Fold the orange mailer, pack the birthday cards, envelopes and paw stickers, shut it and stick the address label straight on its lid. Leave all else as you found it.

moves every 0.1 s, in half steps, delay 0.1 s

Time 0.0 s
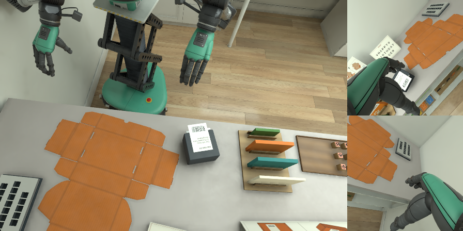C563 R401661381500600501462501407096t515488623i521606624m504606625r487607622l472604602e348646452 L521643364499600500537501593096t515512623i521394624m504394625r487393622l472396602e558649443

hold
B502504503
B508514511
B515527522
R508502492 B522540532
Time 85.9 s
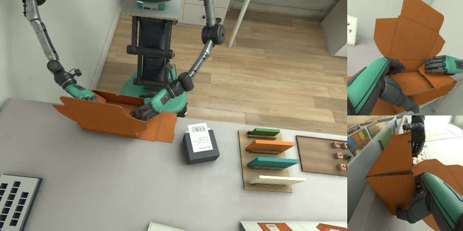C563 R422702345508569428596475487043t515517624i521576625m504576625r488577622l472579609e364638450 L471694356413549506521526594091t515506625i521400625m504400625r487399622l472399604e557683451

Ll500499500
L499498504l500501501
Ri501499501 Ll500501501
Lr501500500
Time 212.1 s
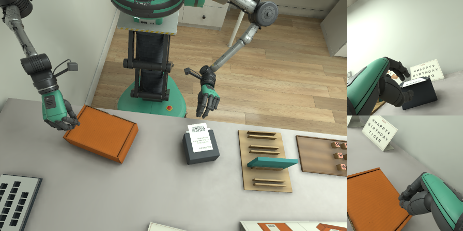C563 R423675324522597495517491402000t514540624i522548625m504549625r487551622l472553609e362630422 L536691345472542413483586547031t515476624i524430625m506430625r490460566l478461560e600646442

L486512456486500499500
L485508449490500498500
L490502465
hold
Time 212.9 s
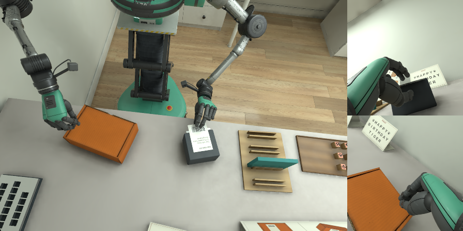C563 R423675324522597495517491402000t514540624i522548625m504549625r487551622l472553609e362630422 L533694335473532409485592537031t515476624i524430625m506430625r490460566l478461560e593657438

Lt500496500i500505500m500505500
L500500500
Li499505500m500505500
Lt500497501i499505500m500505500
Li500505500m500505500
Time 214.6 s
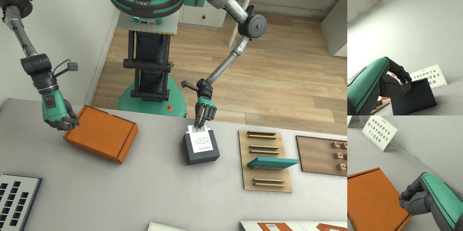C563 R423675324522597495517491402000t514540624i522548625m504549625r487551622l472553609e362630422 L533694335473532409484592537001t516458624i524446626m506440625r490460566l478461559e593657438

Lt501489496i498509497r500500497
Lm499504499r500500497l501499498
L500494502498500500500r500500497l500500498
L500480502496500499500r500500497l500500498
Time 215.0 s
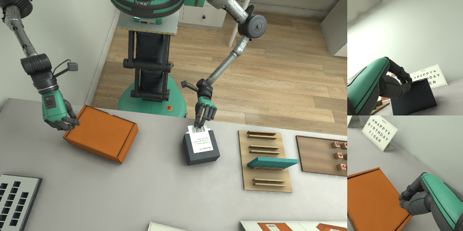C563 R423675324522597495517491402000t514540624i522548625m504549625r487551622l472553609e362630422 L533694335473532409484592537000t515457624i525447626m506441625r490460562l479460556e593657438

L501458504l500500498
L501434506502500500500i497509497r500499497l500499498
L501418506504500501500t501494498i498506498m500502499l500499498
L499406504r500499498l500499498
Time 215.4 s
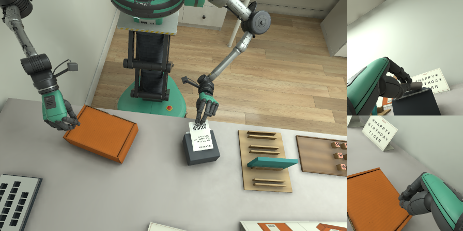C563 R423675324522597495517491402000t514540624i522548625m504549625r487551622l472553609e362630422 L533684336473531409484592536000t515457623i524448626m506442625r490459558l478459553e596653439

L494412501r500499498
L484426498500502500500l500499499
L466448498500506500500
L443466499500510500500r500498499
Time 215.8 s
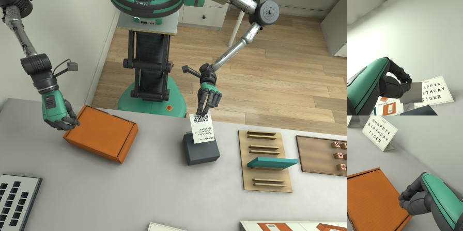C563 R423675324522597495517491402000t514540624i522548625m504549625r487551622l472553609e362630422 L531668336472532410485592537000t515457623i524448626m506442625r490458556l478458551e600643439

L420480499500512500500e481536477
L406490498500514500500
L398496496500516500500
L396498498502516500500t501492497i498507497
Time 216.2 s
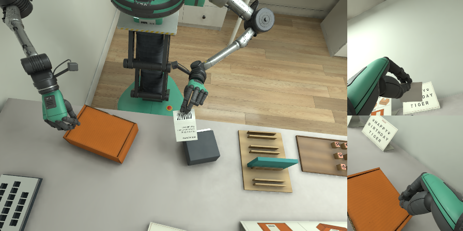C563 R423675324522598495517492402000t514540624i522548625m504549625r487551622l472553609e362630422 L514664335465532412488592538000t515457623i524448626m506442625r490457556l478458551e597649435

L396498498502516500500t502491497m500503499
L396500498500516500500t502490496i498508497e447552463
L396498496500516500500e444546460
L396498498500516500500m500504498e442542459
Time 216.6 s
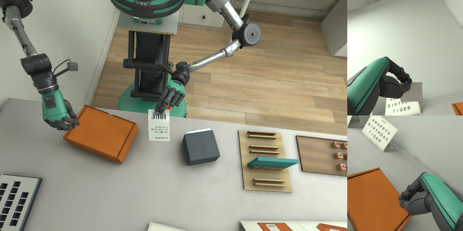C563 R423675324522598495517491402000t514540624i522548625m504549625r487551622l472553609e362630422 L492664335455532417492591540000t515457623i524448626m506442625r490456556l478458551e587661429

L396500498502516500500e439538461
L396500496502516500500e436532460
L396496496502516500500
L396498498500516498500
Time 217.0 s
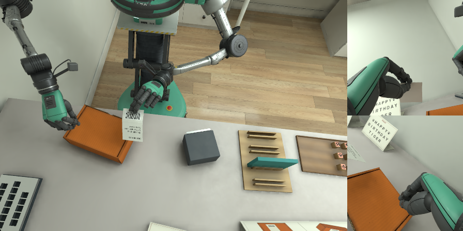C563 R423675324522598495517491402000t514540624i522548625m504549625r487551622l472553609e362630422 L470663334446533423497591541000t515457623i524448626m506442624r490456556l478458551e574669420

L396498498500516498500
L396498496500516500500e429512460
L402502495502516500500e430506465
L413512496502514500500e437506473
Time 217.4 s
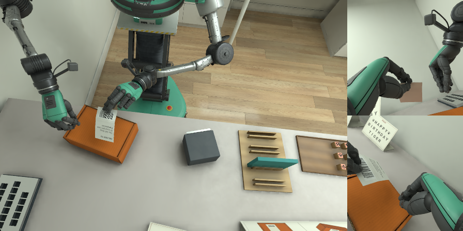C563 R423675324522598495517491402000t514540624i522548625m504549625r487551622l472553609e362630422 L451663334439533428501591541000t515457623i524448626m506442624r490456556l478458551e559674412

L433528498502510500500e446508485
L455548499500506500500e462510495
L479556503498504501500t502492497i498507497m500502499
L495558511495502503500t501494498i498506498
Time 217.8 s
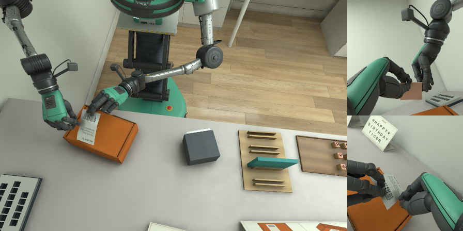C563 R422675324522597495517491402000t514540624i522548625m504549625r487551622l472553609e362630422 L435669334433533433505591541000t515457623i524448626m506442624r490456556l478458551e548675409

L506556518493500502500
L509556521491500502500
L506544516491500502500
L502522507
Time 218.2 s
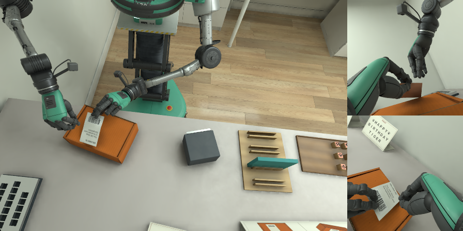C563 R423675324522597495517491402000t514540624i522548625m504549625r487551622l472553609e362630422 L436681337432529432503593537000t515457623i523448626m506442624r490456556l478458551e547678411

hold
hold
hold
L502504507504498509500
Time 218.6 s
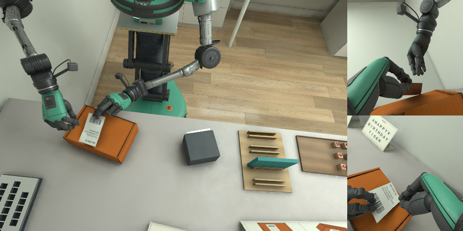C563 R422675324522597495517491402000t514540624i522548625m504549625r487551622l472553609e362630422 L436682337432528432503594535000t515457623i523448626m506442624r490456556l478458551e546678411

L505510512507496520500
L505514515509496525500
L503512513507496522500
L502506509505498514500
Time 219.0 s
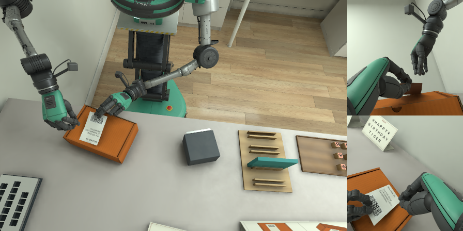C563 R423675324522597495517491402000t514540624i522548625m504549625r487551622l472553609e362630422 L437684340431522431490591540000t515457623i523448626m506442624r490456556l478458551e545680413

hold
hold
hold
R523514499e506500491 L500502500500498502500
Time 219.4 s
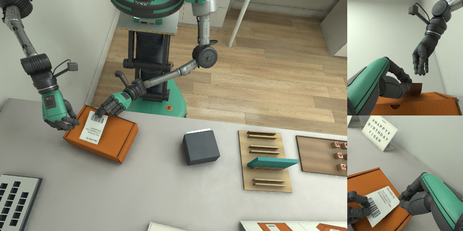C563 R423675324522597495517491402000t514540624i522548625m504549625r487551622l472553609e362630422 L437685340430520431486590541000t515457623i523448626m506442624r490456556l478458551e544680414

R546530497e518506478 L500504502
R559540496 L499506504500498502500
R555540495 L499506504502498500500
R535538498 L500506502502498500500
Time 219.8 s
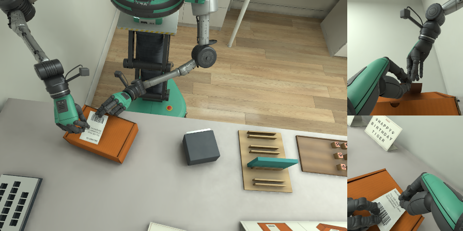C563 R431681323522598495517492402000t514540624i522548625m504549625r487551622l472553609e365632419 L437685341431519430484590541000t515457623i523448626m506442624r490456556l478458551e543681415

R515536499
R500536500 Lt503493498
R498534500
R500528500 L500498500
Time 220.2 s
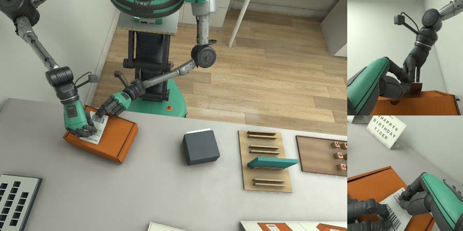C563 R434688323522597495517492402000t514540624i522548625m504549625r487551622l472553609e367635417 L437686341431520430484590541000t515457624i523448626m506442624r490456556l478458551e542681415

R500520500
R500520502t501504499i500501500 Lm500500501
R500524502t502512496i500497498m500498499 Lt502491497i499507497
Rt503521491i499491496m500495498 Lt503490496i499508497m500503499
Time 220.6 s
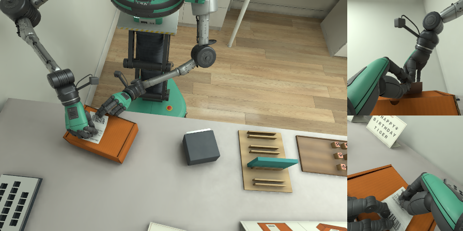C563 R434690323522597494517490402000t514541624i522549625m504549625r488550621l472553609e367637417 L437686341432520430484590541000t515458624i523448626m506443625r490456556l478458551e542681415

R499524504t504524489i498489494m500495497 Lt503489496
Ri498490495
Lt502489496i497509497
R499522506504502499500i498490495 Lt501492497i498507498
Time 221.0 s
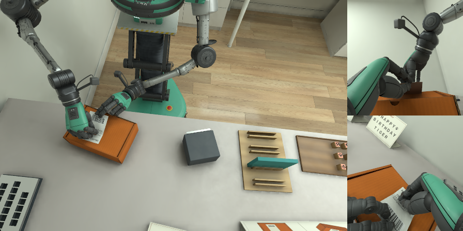C563 R435690322521597494517490402000t513544622i523548625m503548623r488549620l472553609e368637417 L437686341432520430484590541000t516457624i525448626m507444625r490456556l478458551e542681415

R499518506 Lt501497499i499502499m500501499
R499514506t504520491 Lt500501500i500499500m500499500
Rm501495498 Lt500501500i501495501m500498500
R499514504 Lt501501500i501495501m500497501
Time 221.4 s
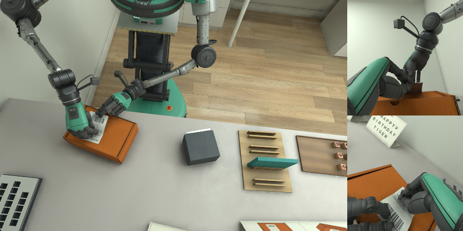C563 R434690323521598494517490402000t514547622i523549625m503549624r488550621l472553609e368637416 L437686341431520430484590541000t515459624i524450626m507443624r490456556l478458551e542681415

Lt501502500i500496500m500497500
Rt504516493i497489495m501496498 Lt501505500i501491500m500495500r500501501l500501501
R499514504t502507497i498495498m501498500 Lt501507500i501488500m500497500r500501502l500500503
Rt501499500i499499500m500501501 L498500500t501507500i500490500m500499500r500502506l500501504
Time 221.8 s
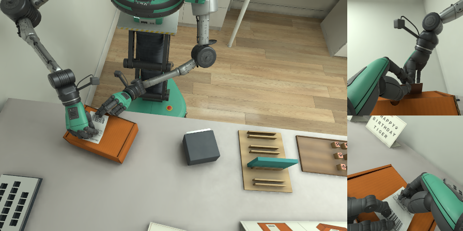C563 R434690323521598494516491402000t514546622i523549625m504549624r488550621l472553609e368637416 L437686341431520430484590541006t515462624i524445627m507439625r490457556l478458551e543681415

Rt500498500i499499500 Lt501507500i499497499m500502500r500501504l501502506
L496500499r500502506
Lt502504501m500501501r500501505l500500502
Ri500499499 Lt501502501l500500502
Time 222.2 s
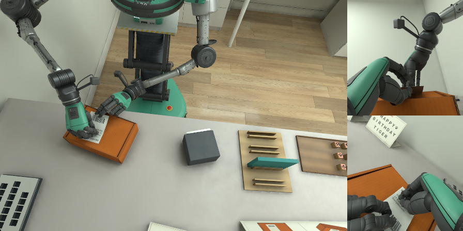C563 R434690323521598494516491402000t514543623i522551626m504549624r488550621l472553609e368637417 L437686341431520430484590541015t515469624i524440625m507440625r490459563l478460558e542681415

Lt501501501
Lt501499501r500500501l501501502
hold
Lt502498500
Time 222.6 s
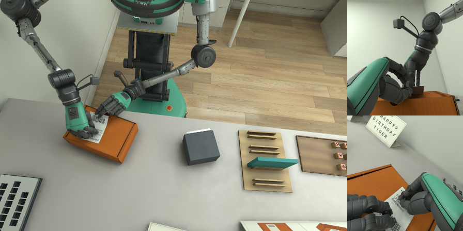C563 R434690323521598494516491402000t513542623i522549625m504549624r488550621l472553609e368637417 L437686341431520430484590541015t515469625i524440625m507439626r490460566l479461559e542681415

hold
hold
Rt500501499i500502500 L502500509t501499500
L506500520
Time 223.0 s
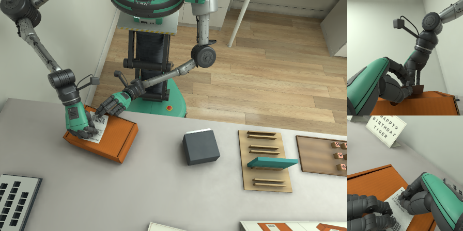C563 R434690323521598494516491402000t513542623i522549625m504549624r488550621l472553609e368637417 L437686341431520430484590541013t516468624i524440625m507440626r490460566l479461560e542681415

L512502536
L517502549t499500500
L519508556
L516516553
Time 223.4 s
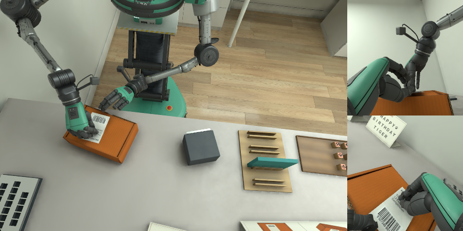C563 R434690323521598494516491402000t513541623i522549625m504548624r488549621l472553609e368637416 L439686348432520430484590541013t516467625i524440625m507440626r490460566l479461560e546682419

L509544531
L502570507
L496566489
R499514506 L494542484
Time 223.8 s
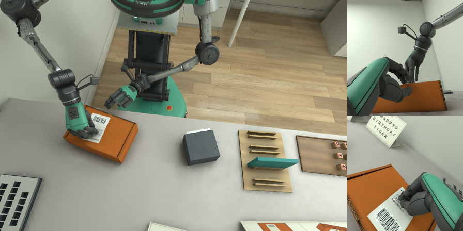C563 R434690323521598494516491402000t513541623i522549625m504548624r488549621l472553609e368637417 L441696354432520430484590541012t515467625i524440625m507440626r490460566l479461560e548684423

R505514522t500501499 L495518488
R513514542 L499506496
R518514554i501503501e483498521
R519514556 L500500500
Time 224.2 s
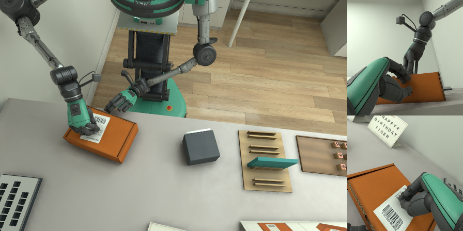C563 R436690327521598494516490402000t513541622i522548625m503550624r488551621l472553609e366637418 L441700353431520430484590541013t515467625i524440625m507440626r490460566l479461560e545684422

R519514556
R519512556i500502500
R518512556i500501500
R518510552t500502500m500499500
